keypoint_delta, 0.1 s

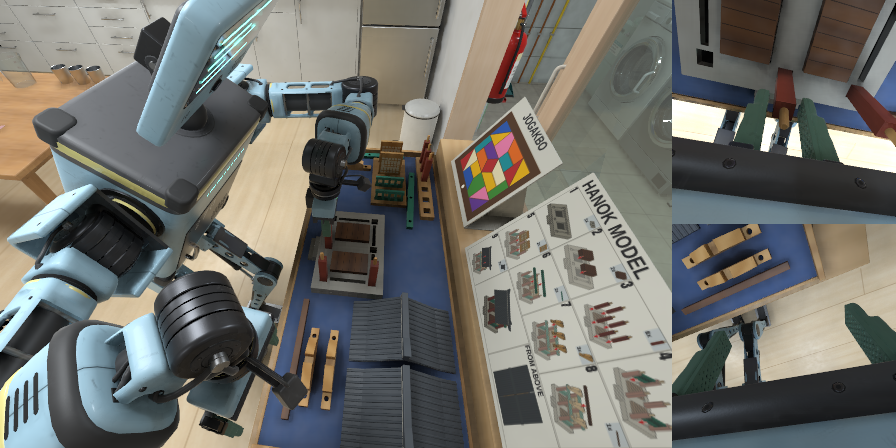R -121 477 112, 0 100 0, -28 0 -96, 110. L -26 588 490, 0 100 0, -12 0 -99, 29. Base. Camera 1506, -1 76 65, 100 1 0

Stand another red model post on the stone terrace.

R500500500 L501457501500500500500500500 B500500500
